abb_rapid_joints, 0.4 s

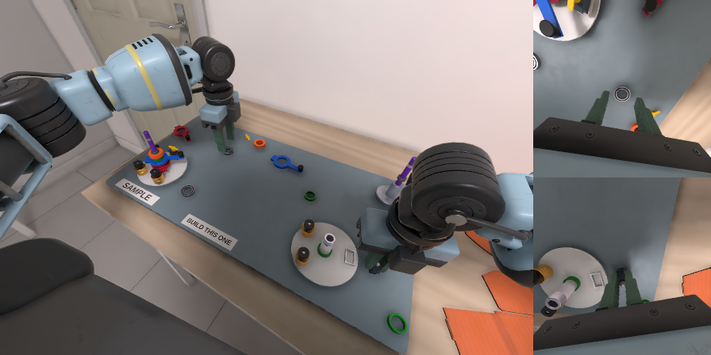R joints 116 31 -83 118 -94 95 78, 427 -93 34, 1 0 -100, 14 -99 0, 12. L joints 121 42 -84 76 87 -94 -54, 617 312 48, 0 1 -100, 100 5 0, 45. Torso joints 313. Base. Head 22 47. Camera 217 30 413, 63 26 -73, 38 -93 0
T_ROB_R: MoveAbsJ [116.3,31.0,-83.4,118.1,-94.0,95.3,78.4], vmax, fine, tool0;
T_ROB_R: g_MoveTo 11.8;
T_ROB_L: MoveAbsJ [120.8,42.5,-84.3,76.1,87.1,-93.8,-53.8], vmax, fine, tool0;
T_ROB_L: g_MoveTo 44.7;
Set_torso [313.5];
Set_base [0.0,0.0,0.0];
Set_head [22.1,47.0];

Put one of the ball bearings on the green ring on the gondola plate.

T_ROB_R: MoveAbsJ [116.6,30.7,-83.2,117.9,-93.8,95.4,78.5], vmax, fine, tool0;
T_ROB_R: g_MoveTo 6.6;
Set_base [-0.1,0.0,0.0];
Set_head [22.0,47.1];
